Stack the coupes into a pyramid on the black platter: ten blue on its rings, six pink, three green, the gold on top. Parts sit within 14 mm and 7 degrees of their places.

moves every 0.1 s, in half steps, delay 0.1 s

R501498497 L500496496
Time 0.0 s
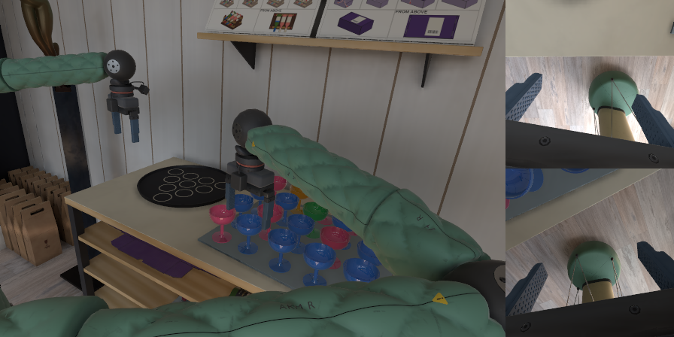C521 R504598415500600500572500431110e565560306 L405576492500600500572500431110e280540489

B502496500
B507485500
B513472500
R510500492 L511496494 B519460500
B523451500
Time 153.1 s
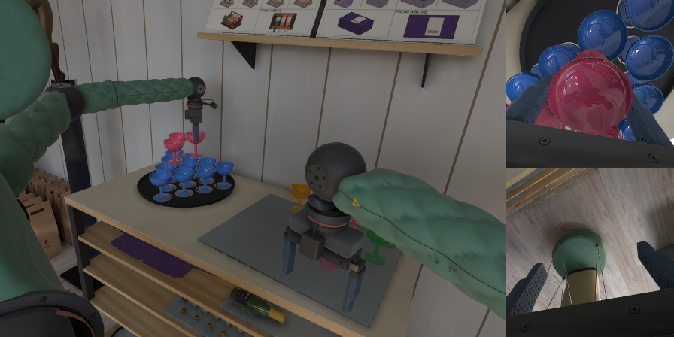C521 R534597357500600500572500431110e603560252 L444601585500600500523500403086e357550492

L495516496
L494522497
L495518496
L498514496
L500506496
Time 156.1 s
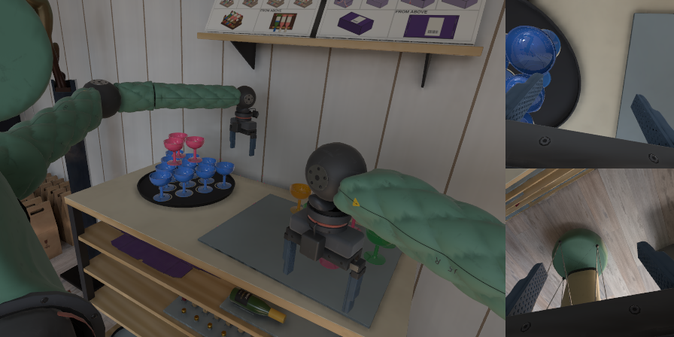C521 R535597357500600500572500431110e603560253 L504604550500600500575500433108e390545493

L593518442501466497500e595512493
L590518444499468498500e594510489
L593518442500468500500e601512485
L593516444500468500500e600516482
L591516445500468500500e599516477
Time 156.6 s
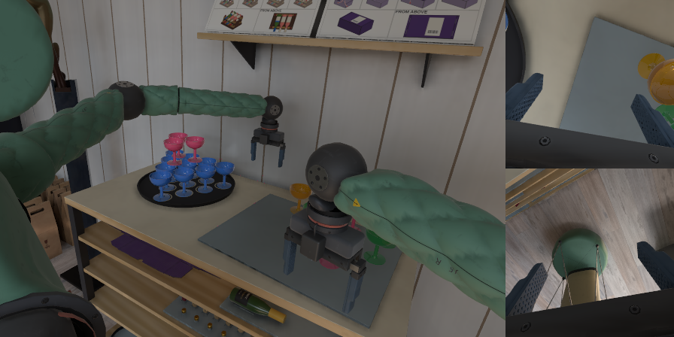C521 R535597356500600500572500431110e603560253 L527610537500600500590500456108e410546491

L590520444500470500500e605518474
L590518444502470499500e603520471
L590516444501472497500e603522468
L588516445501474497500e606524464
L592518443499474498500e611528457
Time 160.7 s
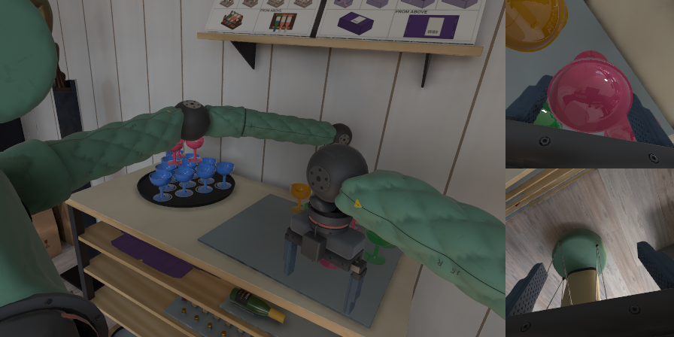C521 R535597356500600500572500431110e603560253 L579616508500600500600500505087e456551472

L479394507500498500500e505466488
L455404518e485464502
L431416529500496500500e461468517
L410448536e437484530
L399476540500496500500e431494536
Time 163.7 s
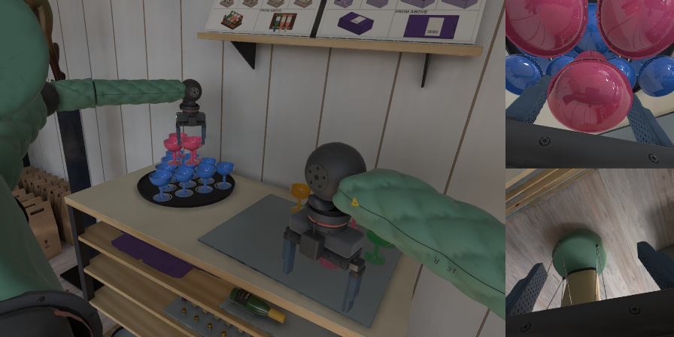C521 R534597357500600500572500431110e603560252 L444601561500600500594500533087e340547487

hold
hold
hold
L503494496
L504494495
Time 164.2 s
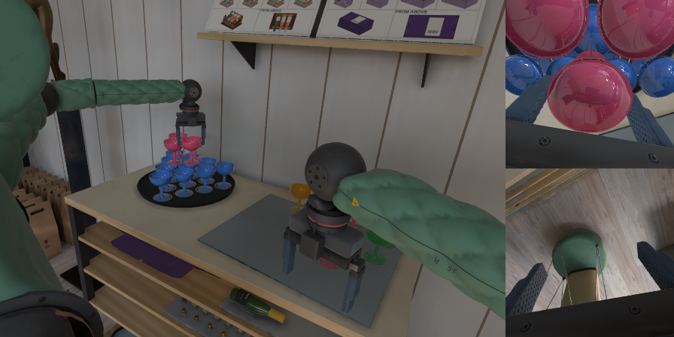C521 R534597357500600500572500431110e603560253 L444601561500600500594500533087e340547487

hold
hold
hold
L498506496
L497516499
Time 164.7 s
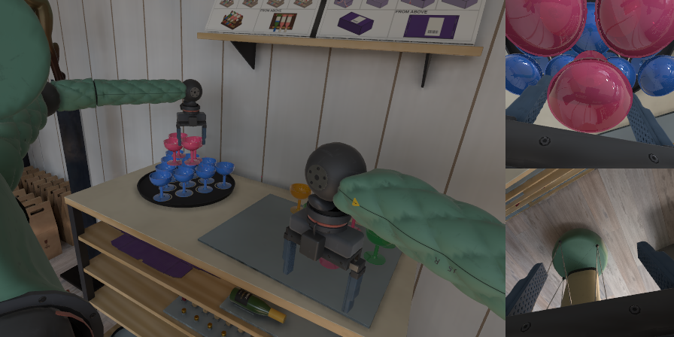C521 R534597357500600500572500431110e603560253 L444601561500600500594500533087e340547487

L496522500
L497520499
L499514498
L501506497
hold
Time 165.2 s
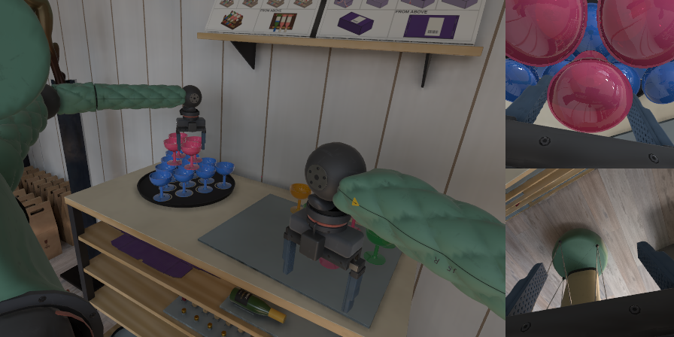C521 R534597357500600500572500431110e603560253 L444607562500600500594500533087e340549487

hold
L500498496500498500521
hold
hold
L499496498
hold
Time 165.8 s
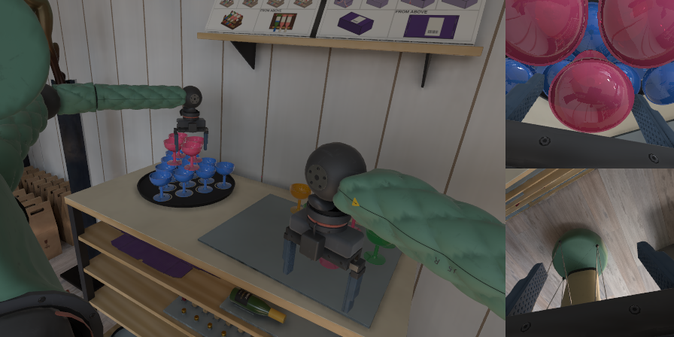C521 R534597357500600500572500431110e603560253 L444607561500600500594500534108e340549487

hold
L502484495
L502464495
L511440487500502500500e522476502
L526420472e529468502
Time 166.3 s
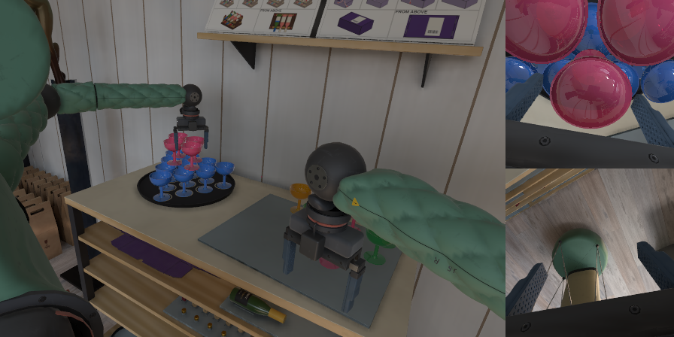C521 R534597357500600500572500431110e603560252 L444603561500600500594500534108e340547487

L546424452503504501500e538470507
L564452435501506502500e543478508
L576484426500508500500e550486511
L579506424500510500500e552492512
L578516425500510500500e555498513
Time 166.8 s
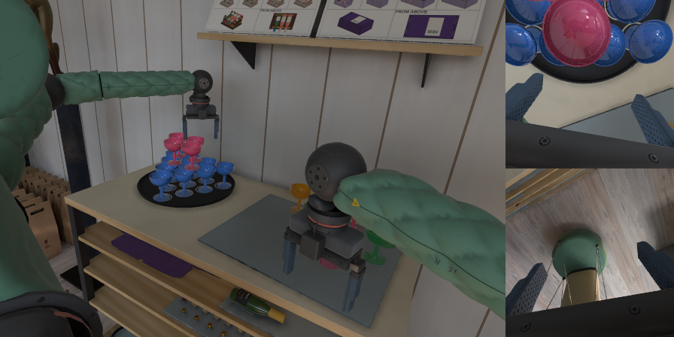C521 R534597356500600500572500430110e603560253 L461592545500600501596500528108e348541488

L578518423499510498500e560496513
L579518420499510498500e564494513
L579518420500510500500e569494512
L582518421500510500500e573498512
L580520422500512500500e577498510
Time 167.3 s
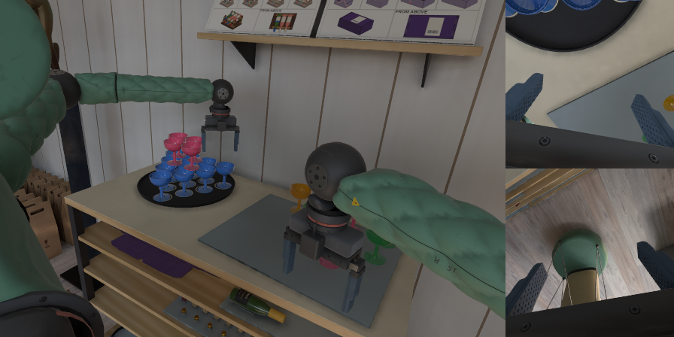C521 R534597357500600500572500431110e603560253 L480597528500600501598500520108e360539490

L578518423500512500500e576500509
L578518423500512500500e579498507
L577518423499512498500e581500506
L580520422499512498500e589500504
L578518425500512500500e588504502
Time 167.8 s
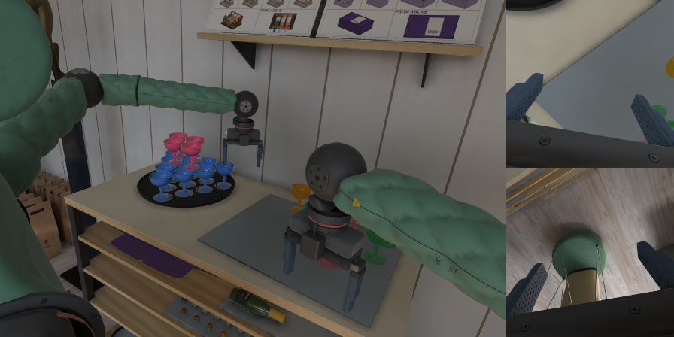C521 R535597356500600500572500431110e603560253 L502603508500600501600500509108e378538492

L580518422500512500500e593504499
L578518423500512500500e594506496
L576518426500512500500e590506494
L578520423499512498500e595508491
L577520423499512498500e598508487
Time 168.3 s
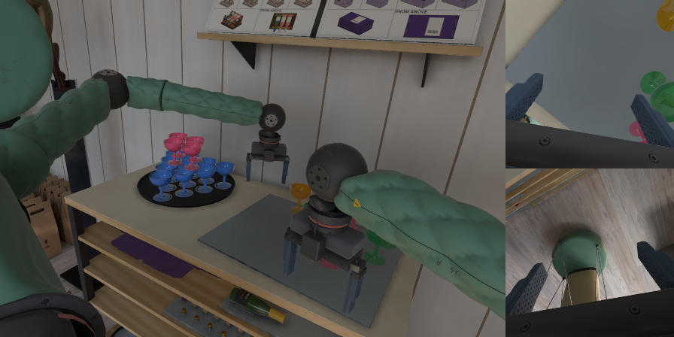C521 R535597356500600500572500431110e603560253 L524608488499600501600501498108e400537491

L576520426500512500500
L578518425500512500500
L576518426499510498500e598516478
L575520424499510498500e597514474
L576518426501510497500e600518470
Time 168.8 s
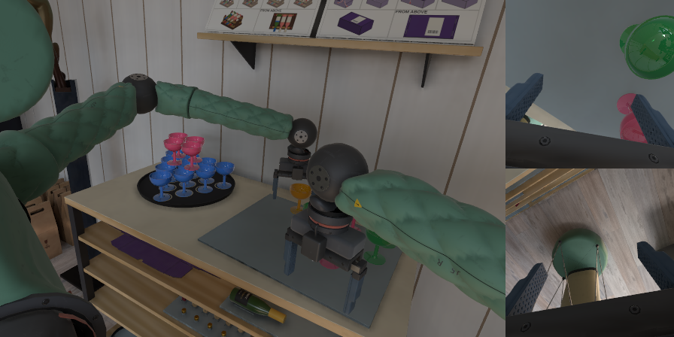C521 R535597356500600500572500431110e603560253 L545614469500600500599500487108e423539486

L576518426502510499500e600522466
L576518426500508500500e600522461
L569518430500506500500e592522460
L558514443499506498500e579524465
L541508459e558520473
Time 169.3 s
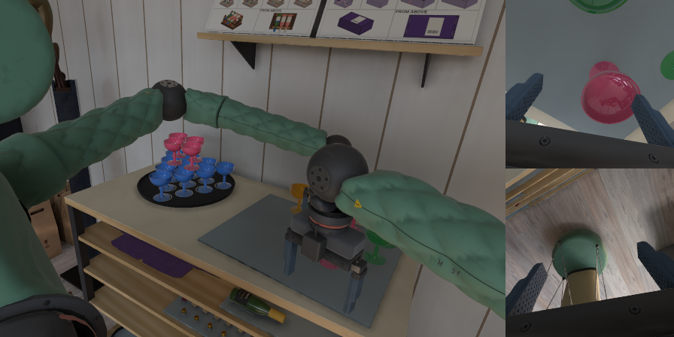C521 R535597356500600500572500431110e603560253 L567620449499600501598501479108e445542477

L522504474
L506500490
hold
hold
L497498499
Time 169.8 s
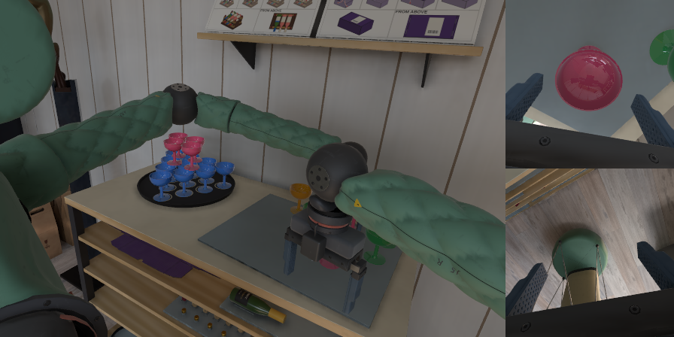C521 R535597356500600500572500431110e603560253 L570621446500600500598500479108e448542475

hold
hold
L495498503
hold
L494498501
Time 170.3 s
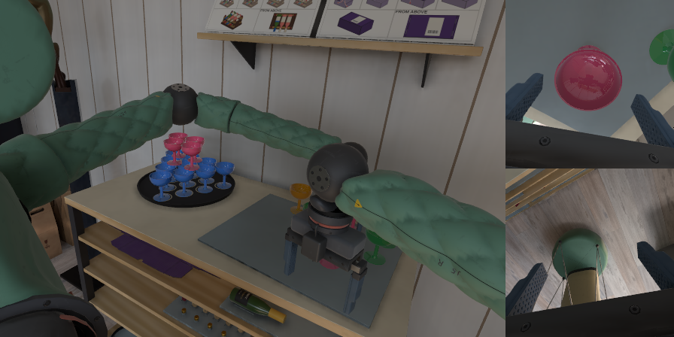C521 R535597356500600500572500430110e603560253 L570622446500600500598500479108e448543475

hold
hold
L497510499500502500496
L497524499
L496534500500500500496
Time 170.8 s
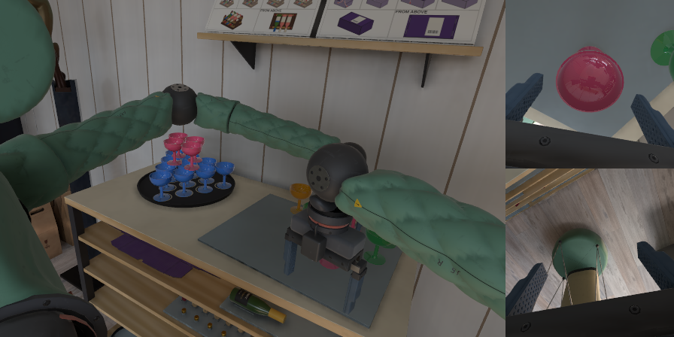C521 R535597356500600500572500431110e603560253 L570623446500600500598500478104e448544476

L496536502
L498528501500500500496
L497518499
L497504499502500499496
L497498499
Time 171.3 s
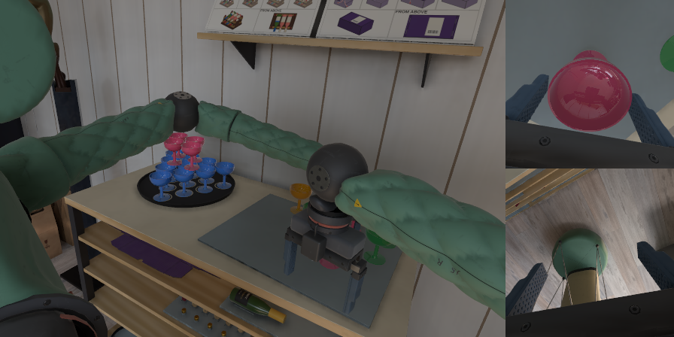C521 R535597356500600500572500431110e603560253 L570631446500600500598501478092e449548476

L497496499499500498496
hold
L496496502500500500496
L497496499
L497496499500500500496
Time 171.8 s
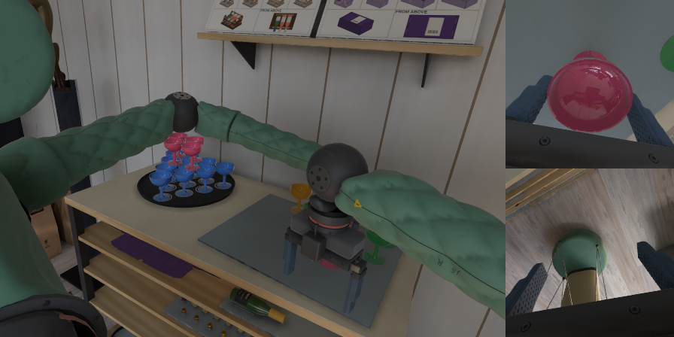C521 R535597356500600500572500431110e603560253 L570631446500600500598500478087e449548476

hold
L497492499
L496486500
L491476505e503492496
L482466510
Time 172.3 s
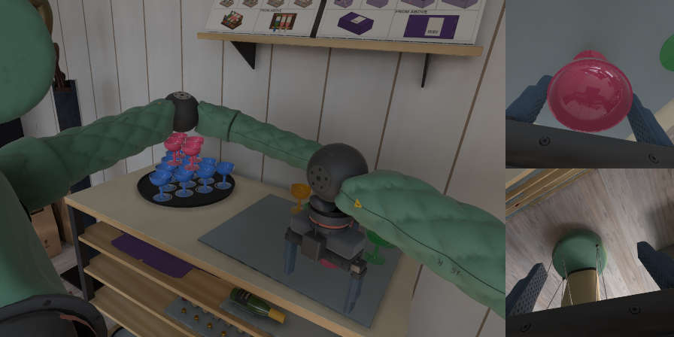C521 R535597356500600500572500431110e603560253 L569630446500600500598500478087e448547476

L462456523
L440454540
L422456557e431486531
L411462563500502500500e420486533
L406466566e417492532
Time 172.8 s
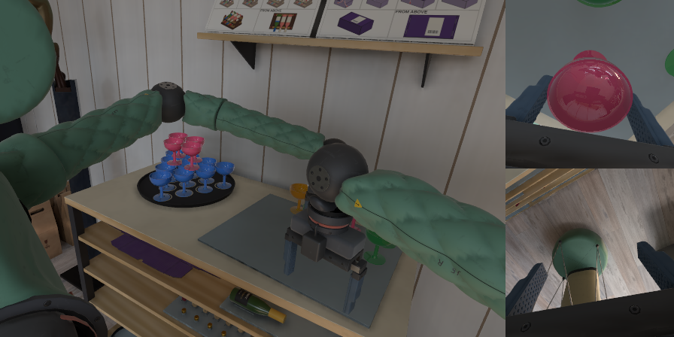C521 R535597356500600500572500431110e603560253 L554619457501600500597499478087e431540483

L405470564e418498529
L405474564e414502527
L408474565500502500500e417504523
L408476565e415504520
L406478566e417504516
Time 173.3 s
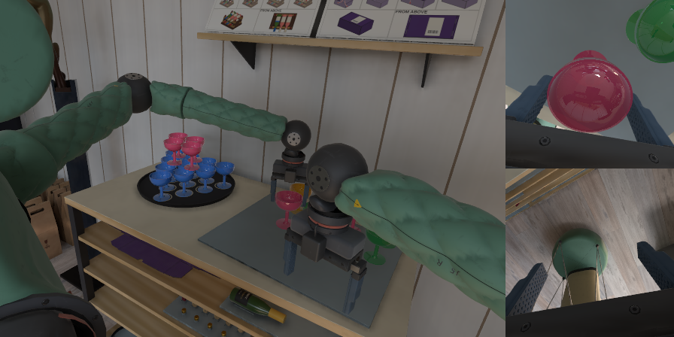C521 R535597356500600500572500430110e603560253 L532613472501600500597499476087e404538490

L404478567e414508513
L406476566501502502500e416508510
L404476567e417510507
L406476566498502501500e415510503
L408478565e420512501
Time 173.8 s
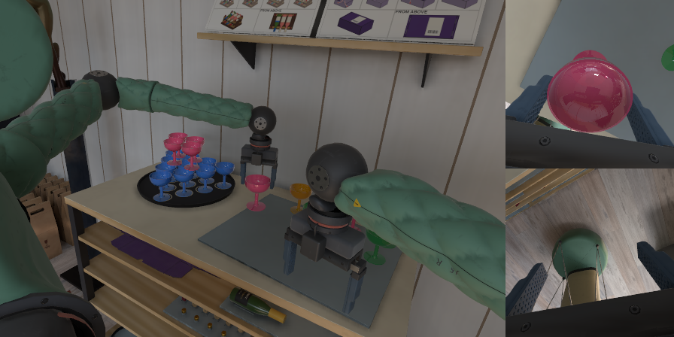C521 R535597356500600500572500431110e603560253 L504607491500600500597500475087e378539492

L408478565e421512498
L407478563501502502500e425514496
L407476563e430512493
L407476563e431512490
L409476564500502500500e435516490
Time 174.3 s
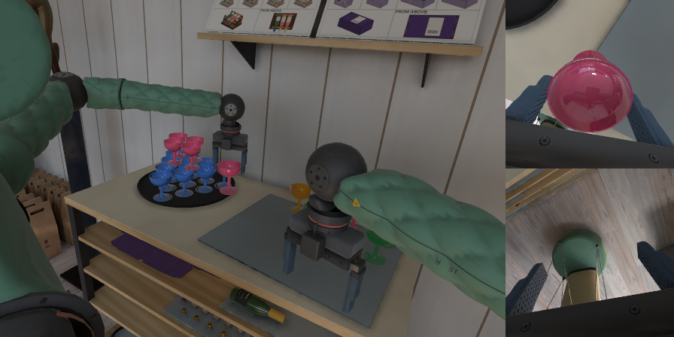C521 R534597356500600500572500431110e603560253 L480602508500600500597500474087e354542490

L408476565e439512488
L409476564
L409476562
L410478561501502502500
L409478562e453512485
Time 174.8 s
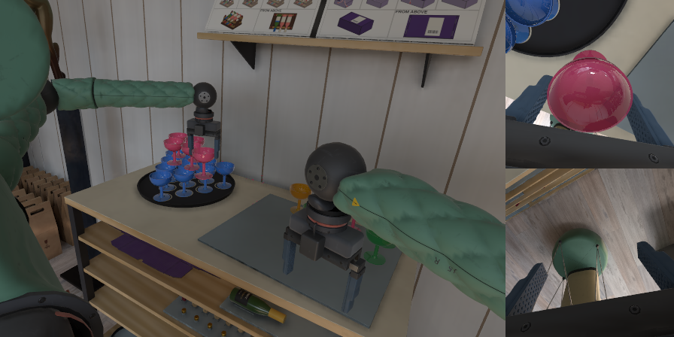C521 R534597357500600500572500431110e603560253 L458597524500600500596500473087e335547485

L409480564e457510485
L407484563e460514486
L409490562e463518486
L416502558502502499500e468518488
L423516554e474516489
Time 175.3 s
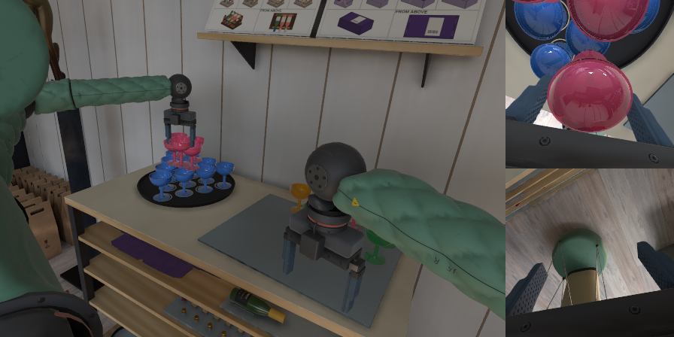C521 R534597357500600500572500431110e603560253 L433594541500600500596500472087e321551479

L449526535
L473528517
L490520503501500502500
hold
hold
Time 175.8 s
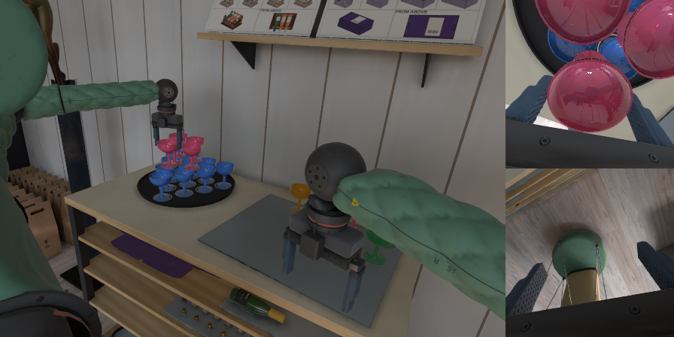C521 R534597357500600500572500431110e603560252 L423601548500600500596500471087e317554478

hold
hold
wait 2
L503494496
hold
hold
